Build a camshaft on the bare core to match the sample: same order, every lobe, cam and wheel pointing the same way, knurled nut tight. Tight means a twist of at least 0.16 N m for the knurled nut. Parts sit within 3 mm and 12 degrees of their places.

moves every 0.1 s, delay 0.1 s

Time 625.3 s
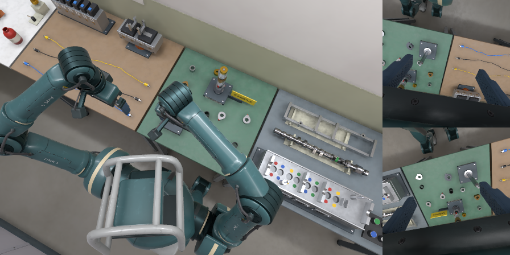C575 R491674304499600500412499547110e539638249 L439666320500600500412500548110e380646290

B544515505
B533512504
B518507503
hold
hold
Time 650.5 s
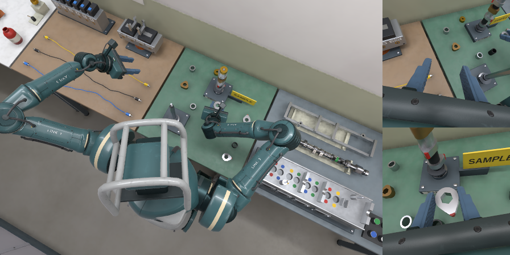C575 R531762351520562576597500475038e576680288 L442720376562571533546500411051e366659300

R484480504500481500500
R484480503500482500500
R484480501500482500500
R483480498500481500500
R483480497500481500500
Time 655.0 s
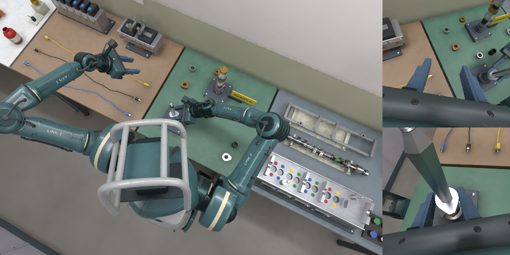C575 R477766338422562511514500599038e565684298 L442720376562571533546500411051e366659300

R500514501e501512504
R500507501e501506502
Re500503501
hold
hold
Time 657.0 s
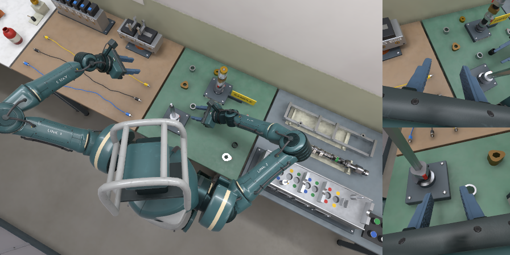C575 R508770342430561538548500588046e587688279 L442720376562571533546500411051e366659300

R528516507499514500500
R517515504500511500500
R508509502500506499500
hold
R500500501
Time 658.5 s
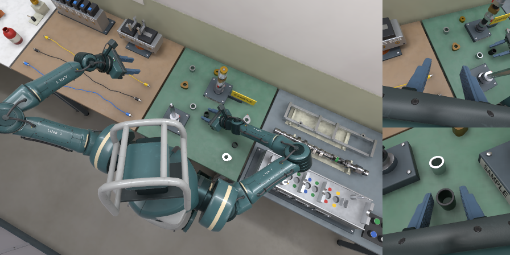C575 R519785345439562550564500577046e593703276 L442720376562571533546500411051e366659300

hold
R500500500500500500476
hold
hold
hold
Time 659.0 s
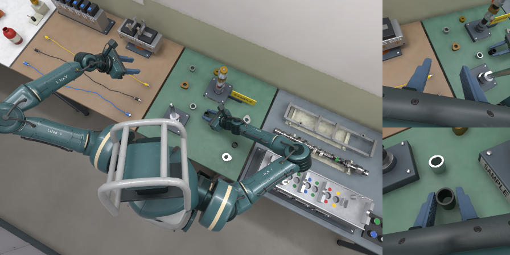C575 R519785345439562550564500577028e593703276 L442720376562571533546500411051e366659300

hold
hold
R500498500
R499485498500499500500
R496471496500498500500
R487462493500496500500
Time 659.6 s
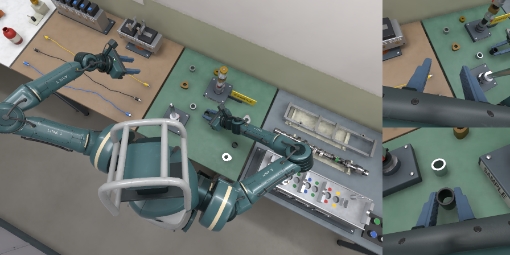C575 R518778344439562549563500578028e592697275 L442720376562571533546500411051e366659300

R478458491500495500500
R474458489500495500500
R473458487500496500500
R475457486500496500500
R477456486500496500500
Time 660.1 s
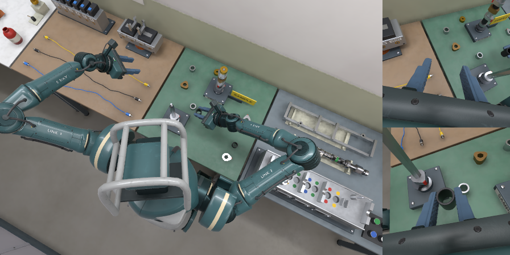C575 R505755338435562544556500583028e584674274 L442720376562571533546500411051e366659300

R479455486500496500500
R481454486500496500500e476456480
R484453487500496500500e473456475
R486454490500496501500e472461473
R486464495500496501500e475472481
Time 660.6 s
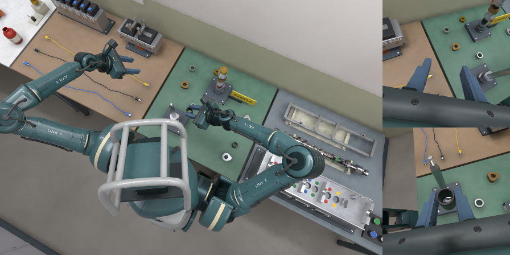C575 R495729331432562539550500587028e570651263 L442720376562571533546500411051e366659300

R486475500500496500500e481484492
R491487502e491493498
R497496501e498498500
Re501501501
hold
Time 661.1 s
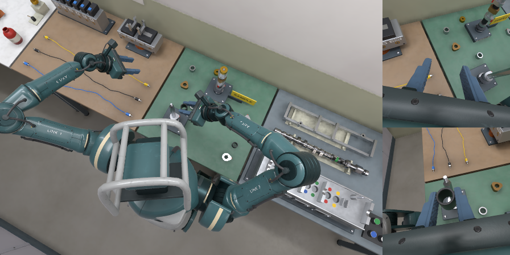C575 R491723331430562537547500588028e565646261 L442720376562571533546500411051e366659300

R498500501
R489500506
R479500512
R472500515
R472502515
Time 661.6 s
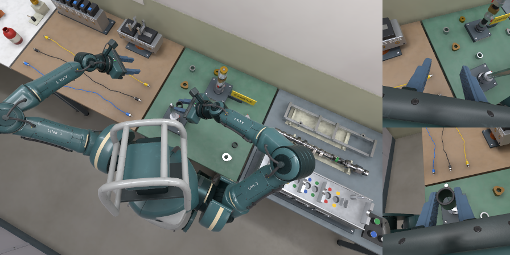C575 R483723336431562537547500588028e560646267 L442720376562571533546500411051e366659300

R480508510
R490514505
R497516502
R500516500
R500515499
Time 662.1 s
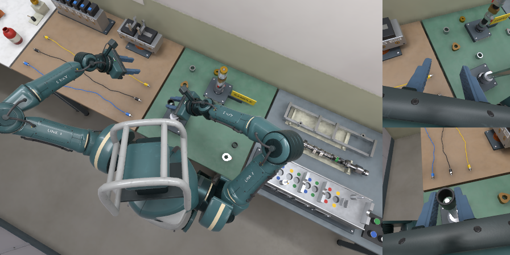C575 R477730339431562537547500588028e560652277 L442720376562571533546500411051e366659300

R500517499
R501523500
R501529501
R500534501
R500535500
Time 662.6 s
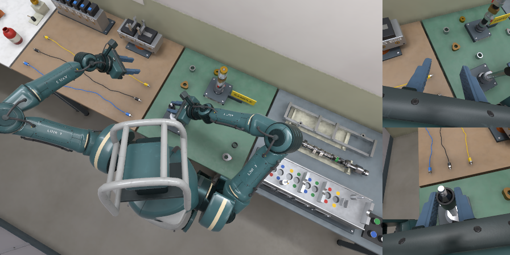C575 R477744339430562537547500588028e566665286 L442720376562571533546500411051e366659300

R500536500
R500535500
R500532500
R500528501e509534509
R500522501e507527506
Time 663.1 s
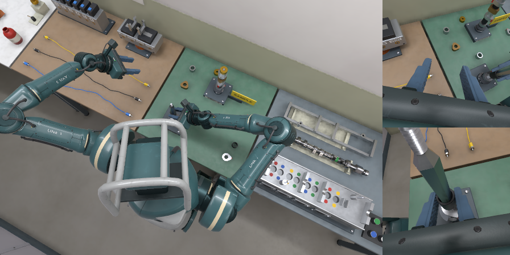C575 R477762339431562537547500588028e572685294 L442720376562571533546500411051e366659300

R500514501e503517504
R500507501500500500500e501508502
Re499502501
hold
hold
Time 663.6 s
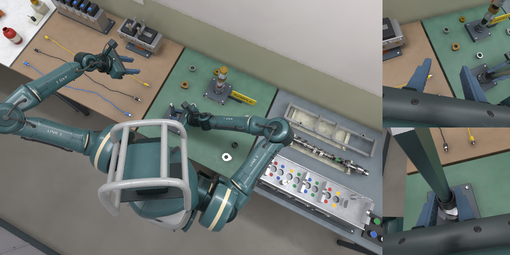C575 R477766339430562537547500588028e573689295 L442720376562571533546500411051e366659300

R500502500500500500516
hold
hold
R499500500
R501498499
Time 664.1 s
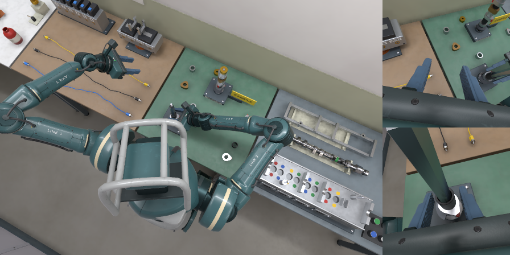C575 R477766339430562537547500588044e573690295 L442720376562571533546500411051e366659300

R511491494
R522484489500499500500
R525480488501495500500
R522479489501490501504
R518473493500485503500
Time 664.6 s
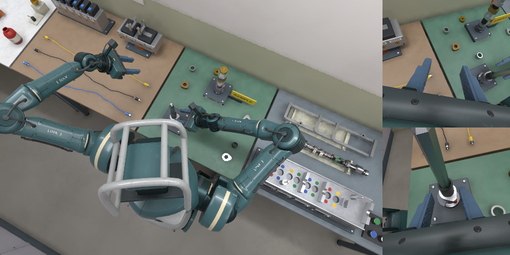C575 R487758334427561532540499592048e578678285 L442720376562571533546500411051e366659300

R516465496501483504500
R516458496501483505500
R517454495501483505504
R518451495501482505500e505488481
R520451495500482505500e513502484
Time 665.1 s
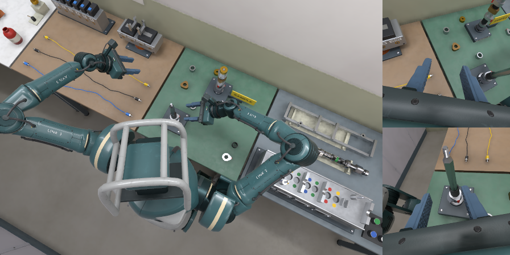C575 R496735331416553508509499600052e578666274 L442720376562571533546500411051e366659300

R522453494499482505500e516510488
R524455492499482505505
R524459490499482504500
R524464488499482503500
R525469486500482502500
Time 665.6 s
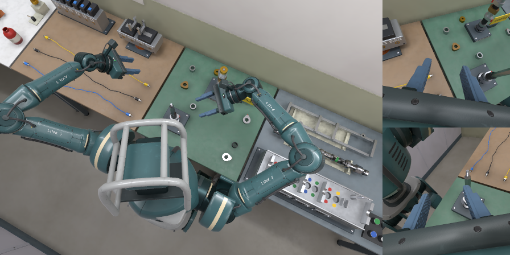C575 R510711326414547478475500597057e583668270 L442720376562571533546500411051e366659300

R526475485500482501503e497499503
R526484483500481500500e497499505
R525492482500481499500e498502505
R526501480501482499500e501504504
R525509479501482498503e502505502
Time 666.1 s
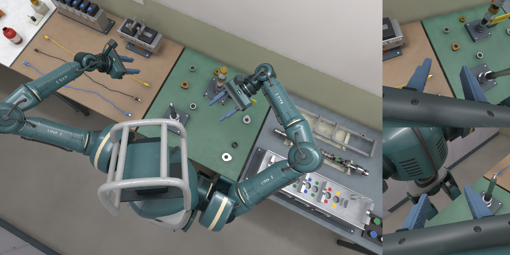C575 R524704316427548451444500583060e583668271 L442720376562571533546500411051e366659300

R525518477502482497500e504506501
R524527477503482497500e506509500
R522536477503482497500e508511499
R520543477503483497500e508513500
R517547479503485497500e508514500
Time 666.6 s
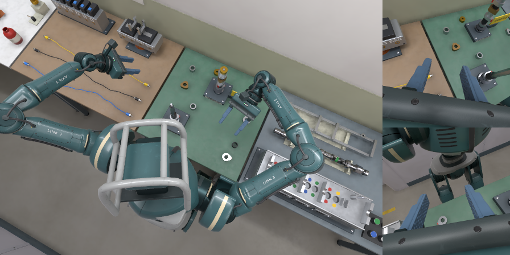C575 R537720303449554433420500560063e587674270 L442720376562571533546500411051e366659300

R514549481503487497500e508516501
R511550483503489498500e507517503
R509550485503490499500e506517504
R507551486503491499500e504518507
R505551488503491498500e503521509
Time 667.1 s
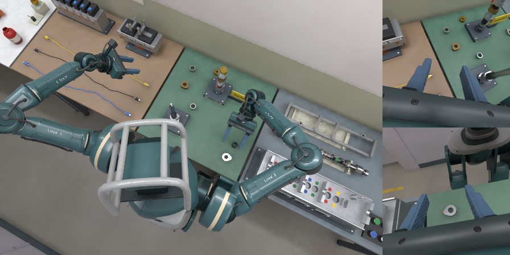C575 R543748294466559427409499542063e590683272 L442720376562571533546500411051e366659300

R504551489502492499500e504528509
R503551490502493499500e504533509
R501549491502493499500e504536507
R500545493501494500500e501535508
R500535495501496500500e500525505
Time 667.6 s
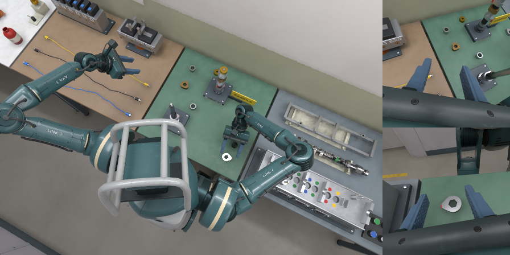C575 R544775288477561424404500529063e592701277 L442720376562571533546500411051e366659300

R500523497e498514505
R500511499
R500503500500500500500
hold
hold
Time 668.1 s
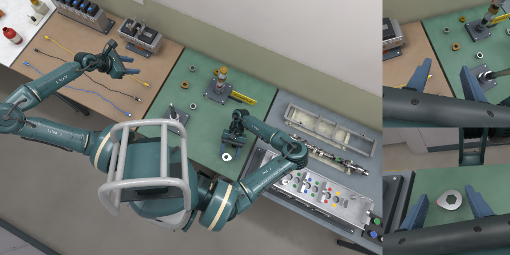C575 R544781288478562424404500527063e591705278 L442720376562571533546500411051e366659300

R499505499
R499510498
R499511498
R499510499e502509499
Re501508499
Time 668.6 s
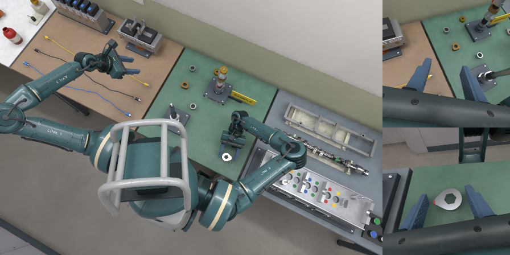C575 R543786287478562424404500527063e591708279 L442720376562571533546500411051e366659300

R500502500
hold
R500500500500500500480
hold
hold
hold
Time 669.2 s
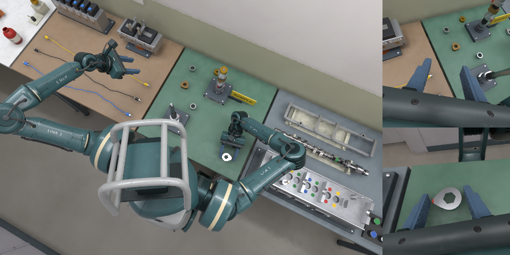C575 R543786287478562424404500527049e591709279 L442720376562571533546500411051e366659300

hold
hold
R500497500
R500484502500502500500
R499468506500506500500
R496456509500510500500
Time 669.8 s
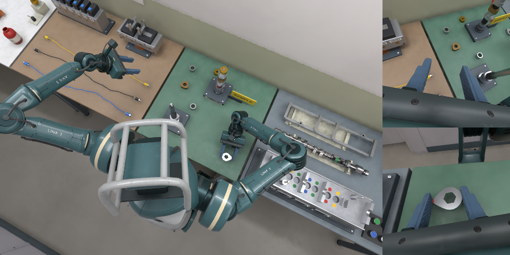C575 R543781288477562425405500530048e593706276 L442720376562571533546500411051e366659300

R492450512500514500500e507475484
R486449515499516500500e504474487
R481451517499517500500e501478491
R477454519499517500500e499480494
R473456521500518501500e497481497
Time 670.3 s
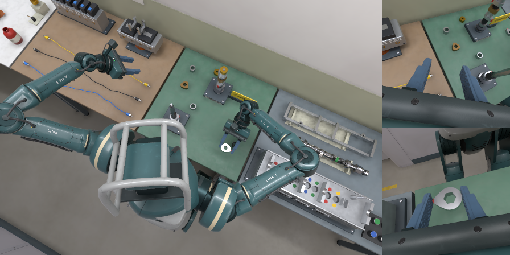C575 R536755296457562434417500555048e594693270 L442720376562571533546500411051e366659300

R470459523500518501500e496482499
R469462524500518500500e495484501
R467466524500519500500e494485502
R467470524500519501500e493485502
R468474523500519501500e493486502
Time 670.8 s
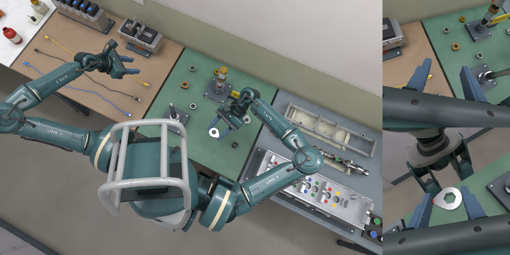C575 R519734308437562453441500581048e591684271 L442720376562571533546500411051e366659300

R469478523500519500500e493487503
R471482521500519500500e494487501
R473486519501519501500e495488499
R476491517501518501500e496489498
R479494516500518500500
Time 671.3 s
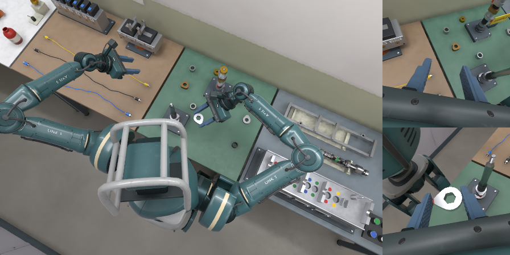C575 R503723320424561478472500596048e587677272 L442720376562571533546500411051e366659300

R482497514500519500500
R485499512501519500500
R488501510501519500500
R490503508500519500500
R491504507500519500500
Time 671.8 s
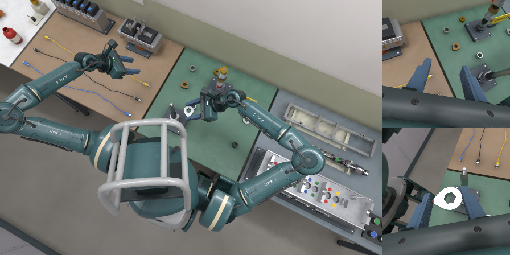C575 R494722327421562506508500600048e586670268 L442720376562571533546500411051e366659300

R491504507500518500500
R491504506500518500500
R492503505500517500500
R494502504500514500500
R496502503500511500500
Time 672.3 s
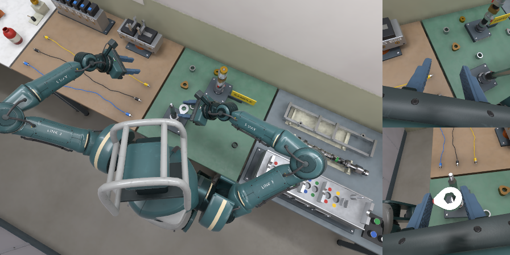C575 R490724330428562532540500591048e579659266 L442720376562571533546500411051e366659300

R498501502
hold
hold
R501500500501500500500
hold
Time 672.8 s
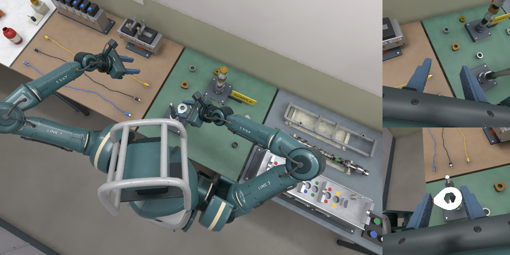C575 R489725331430562537547500588048e576657265 L442720376562571533546500411051e366659300

hold
R489499506
R478499511
R472501514
R474502513
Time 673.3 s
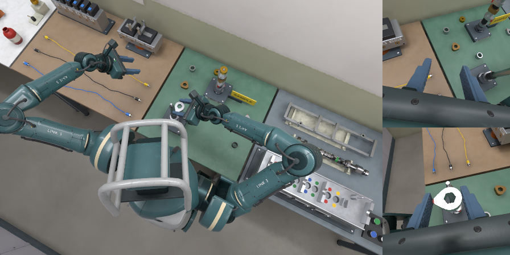C575 R483725334430562537547500588048e570655272 L442720376562571533546500411051e366659300

R483508508
R493514503
R499517501
R501516500
R501515500
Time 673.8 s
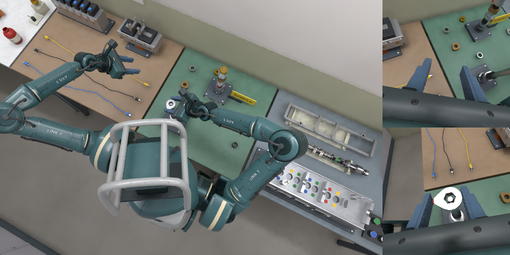C575 R476731338430561537547500588048e566658280 L442720376562571533546500411051e366659300

R500516500
R500523500
R500530500
R500534501
R500534500
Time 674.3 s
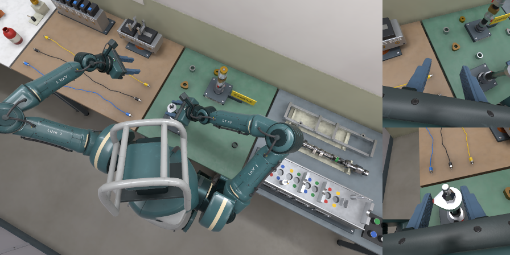C575 R477744338430561537547500588049e566666287 L442720376562571533546500411051e366659300

R500530500
R500527500
R500520500
R500514501
R500507500
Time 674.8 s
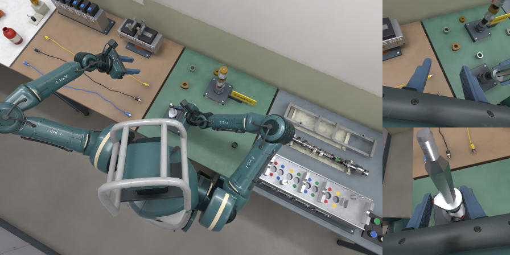C575 R477758338430561537547500588048e566675294 L442720376562571533546500411051e366659300

hold
R500502500
hold
R500502500499500500516
hold
hold
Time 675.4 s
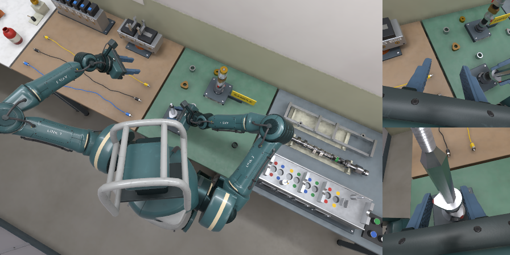C575 R477759338430561537547500588054e566675294 L442720376562571533546500411051e366659300

hold
R500500500
hold
hold
Le497504501
Le490514504
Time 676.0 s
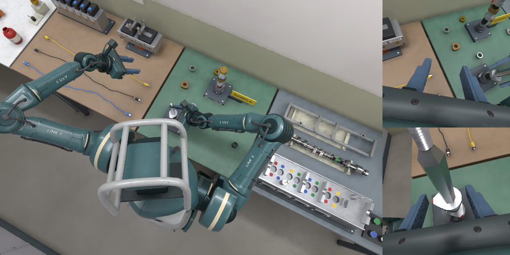C575 R477759338430561537547500588065e566675294 L442720376562571533547500411051e365660300

Le484523506
L499501500499500500500e483527507
Le484530509
Le484532509
L499500500e486533510
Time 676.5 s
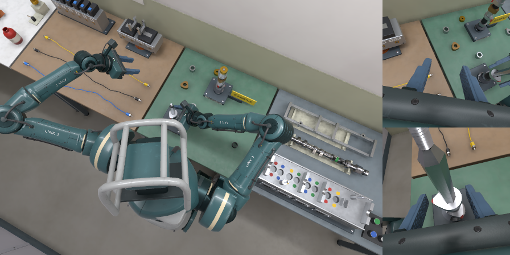C575 R477759338430561537547500588065e566675294 L442720376562571532546500411051e356675304

Le488534511
L500501500e491534512
L500501500e495524509
Le498510504
hold
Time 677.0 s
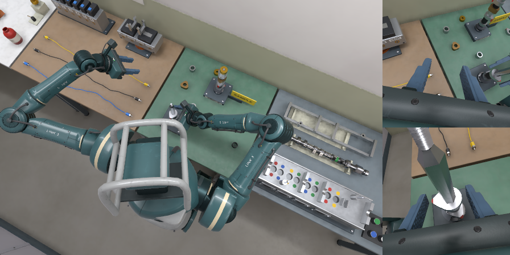C575 R477759338430561537547500588065e566675294 L442720376562571532546500411051e352689309

hold
hold
R512491494 L510509506500501501500
R524482488 L521518512499504502500
R531477490501501500500 L528523516499506502500
R531474494501502501496 L529524518499506502497
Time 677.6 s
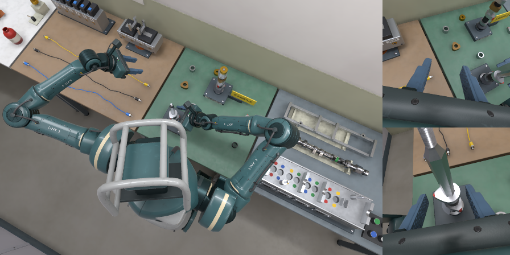C575 R484754334430561537547500588065e574671285 L448725379562573529542500409051e355698322

R532469499501502502500 L531526520499505502497e529575553
R535464505501502503497 L534527522499505502500
R537462508502502504500e527502457 L539526522499506502500
R539463508502502504500e523504459 L539528522499506502500
R540465505502503503500e521507459 L538528522500506502500
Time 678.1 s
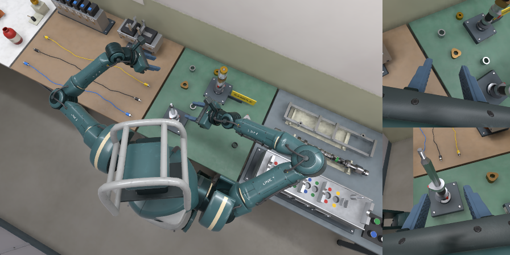C575 R501738335429557542551500586058e587671266 L465738390562575521533499406048e371726342

R543468502501503502496e518508459 L538528522500506502500
R546472498501503501500e514508460 L537528522500506502500
R547476494500504501500e512510459 L537530522500507502500
R547481489499504500500e512517460 L535531521500507502500
R549486485499504498500e512526461 L534532520500506502500
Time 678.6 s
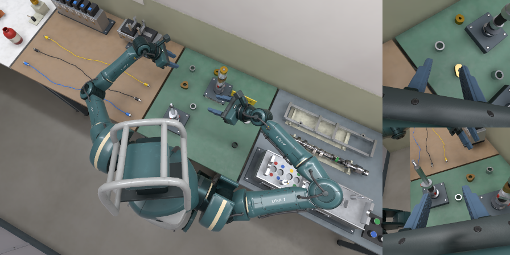C575 R528720334430554548556500583054e597678239 L488756402561578512520500402048e399739356

R549492480498504497500e510530462 L532535519500507502500
R548497477497505496497e507531463 L528539517500508503500
R547501474496505495500 L521537513501507502500
R547504472496505495500 L513532507501505502500
R545506470496505495500 L505521503501503501500
